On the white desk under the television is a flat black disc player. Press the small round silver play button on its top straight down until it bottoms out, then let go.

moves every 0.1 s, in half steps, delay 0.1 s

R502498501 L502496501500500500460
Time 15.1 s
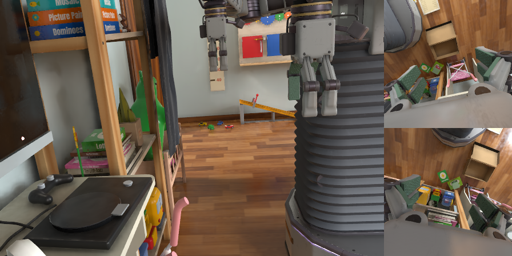C518 R516537507500600501491501400112e554492599 L548543395500600500491500400112e642504364

L485498508499500504460
L456500517499500508460
R501496503 L428502524502500513460
L411504531503500516460
L404506535502500518460
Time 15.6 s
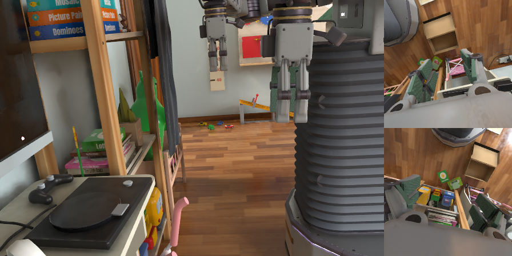C518 R516537507501600501491501400112e554492599 L534544400493600501491501400049e631497361

L402504534500500519460
L402504534501500522470
L402504534501500522500
L402506534502500520500
L402506534502500520500
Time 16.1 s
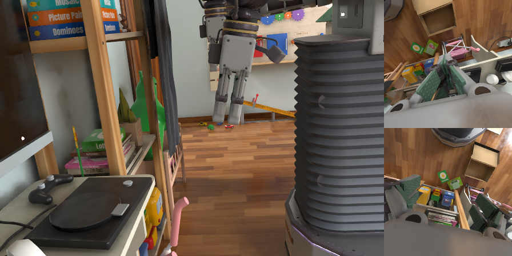C518 R516537507500600501491501400112e554492599 L507547409477597502491500400000e609480362

L402506534501500522500
L404506535503500522500
L404508535504500520500
L404510535502500520500e418470544
L404510535502500520500e421482545
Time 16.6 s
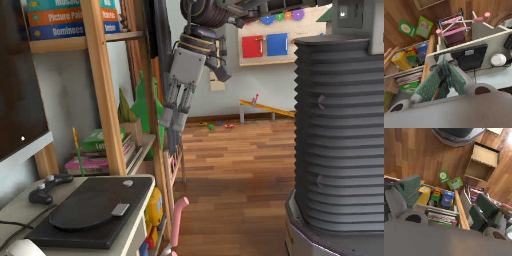C518 R516537507500600501491501400112e554492599 L483550417462593503492500400000e592467368

L406512536502500520500e421480553
L410512535502502520500e421466564
L418516531502502518500e422460575
L428512526501500515500e435472569
L445512519500500513500e449498550
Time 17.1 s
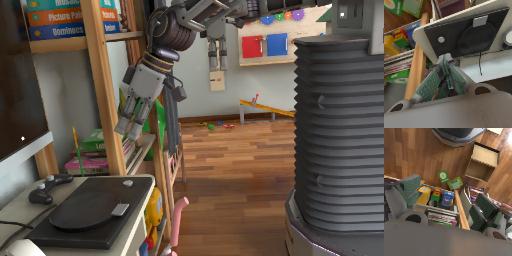C518 R516537507501600501491501400112e554492599 L456555426448585505491500400000e568458387

L468510513501500509500
L487502506
L499496502
hold
hold
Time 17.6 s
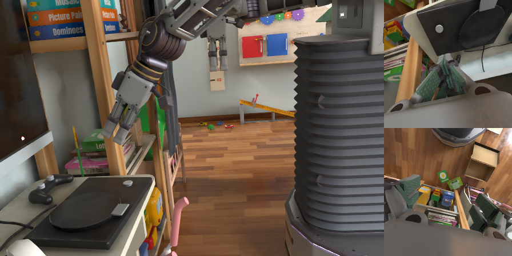C518 R516537507500600501491501400112e554492599 L452557427444583505491500400000e565458391

hold
hold
L504494501
L504492501
hold
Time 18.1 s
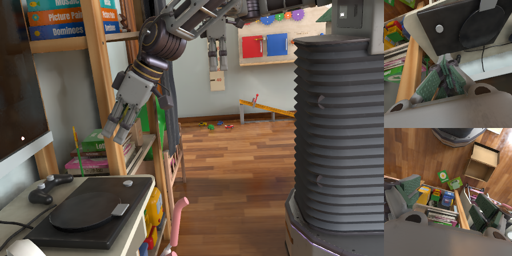C518 R516537507501600501491501400112e554492599 L452557427444583505491500400000e565458390

hold
hold
R501502503 L504502501
R501516503e499520497 L504514501e494520506
R502532501e499538497 L503532503e494540504
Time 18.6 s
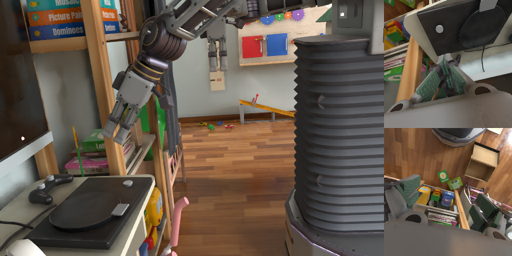C518 R516538507500600501491501400112e554492599 L452558427444583505491500400000e565458390

R504544501e499548497 L502544501e494550504
R502540501e499544497 L500538500e494548504
R501534503e499540497 L501530503e497544503
R501516503e499526497 L503516503e497528503
Le494510504
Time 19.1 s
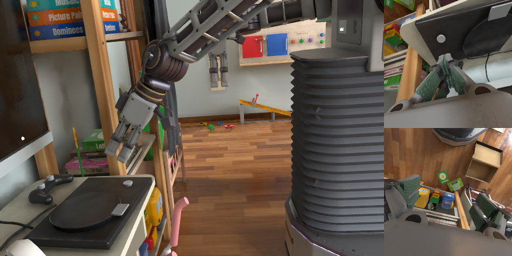C518 R516549507501600501491501400112e554503599 L452569427444583505491500400000e565469391

hold
hold
hold
L502500501
L506520502
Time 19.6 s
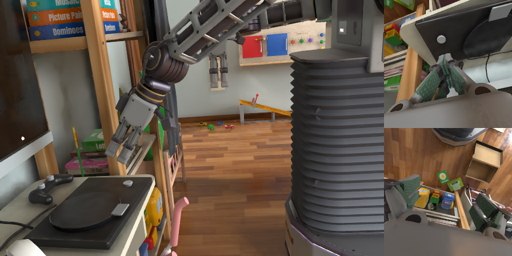C518 R516549507501600501491501400112e554504599 L452569427444583505491500400000e565470391

L507542504
R502498501 L505548504
L504538501
L503524499
L502516501e485502518
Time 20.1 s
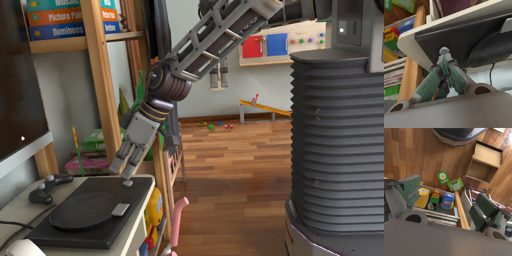C518 R516549507501600501491501400112e554504599 L452579428445583505491500400000e562473393

L504514501e483494524
L503510503e485498520
hold
hold
hold
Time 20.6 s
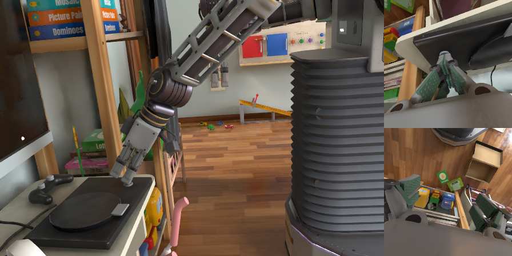C518 R516549507500600501491501400112e554503599 L452582427444583505491500400000e560472396

L504506501
L504502501
L504480501
L504452501500500500540
L508420503500500500540
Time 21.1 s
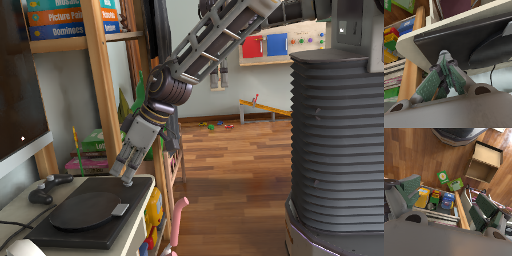C518 R516549507501600501491501400112e554504599 L452579427444583505491500400000e560471396

L516402501500500500540
L534400499500500500540
L549410498500500500540
L560426497498500499540
L562442498498500499540
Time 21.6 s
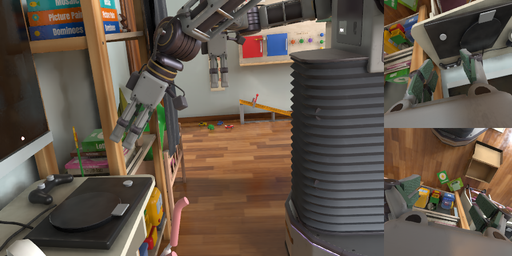C518 R516549507501600501491501400112e554504599 L460556427444582505491500400070e572461387

L551460498500500500534
L539476498
L522490499
L508496501
hold
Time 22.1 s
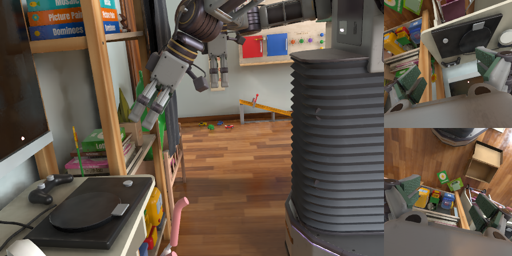C518 R516549507501600501491501400112e554504599 L470549426444583505491500400112e584459380

hold
hold
hold
hold
hold
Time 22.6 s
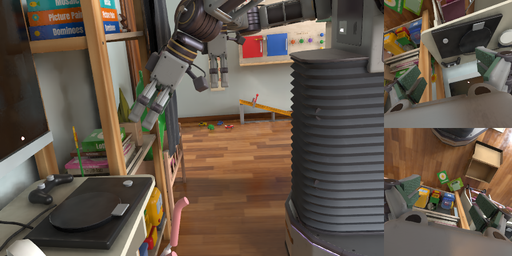C518 R516549507501600501491501400112e554504599 L470549426444583505491500400112e584459380

hold
hold
hold
hold
hold
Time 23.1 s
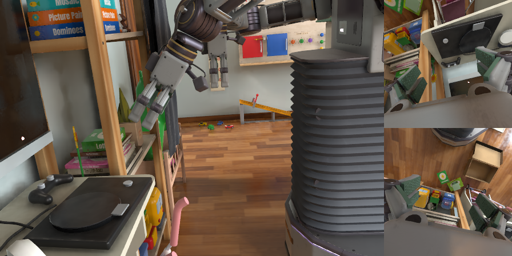C518 R516549507501600501491501400112e554504599 L470549426444583505491500400112e584459380

hold
hold
hold
hold
hold
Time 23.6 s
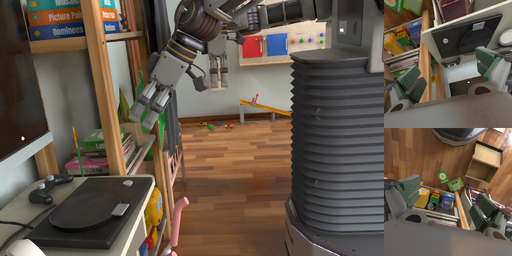C518 R516549507501600501491501400112e554504599 L470549426444583505491500400112e584459380

done
